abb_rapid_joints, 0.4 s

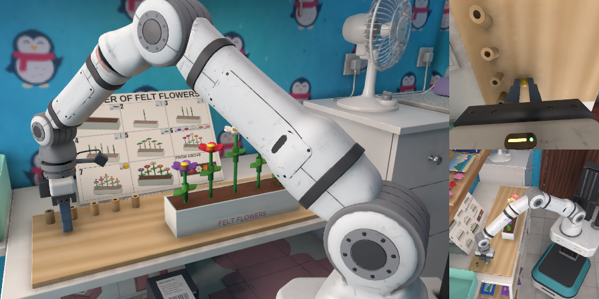R joints 32 48 80 0 52 124, 603 -336 28, 0 0 -100, -42 91 0, 17. Torso joints 395. Base. Camera 269 420 454, -2 -95 -31, -100 2 1
MoveAbsJ [31.7,47.6,79.8,-0.1,52.4,123.6], vmax, fine, tool0;
g_MoveTo 16.9;
Set_torso [395.2];
Set_base [0.0,0.0,0.0];

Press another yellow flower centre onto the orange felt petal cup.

MoveAbsJ [32.4,45.6,80.6,-0.1,53.7,122.9], vmax, fine, tool0;
g_MoveTo 0.0;
